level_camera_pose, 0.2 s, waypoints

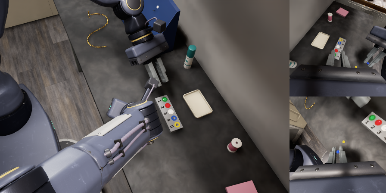R -34 666 348, -22 82 53, 90 37 -21, 9. L 68 627 431, 43 66 -62, -76 -10 -64, 17. Camera 721, 3 86 51, 100 -4 0
R491667337478582553590537479009 L517657358543566438424490436017

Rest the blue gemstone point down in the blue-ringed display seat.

R497663337469574560581554475009 L515653359548557433426486435017
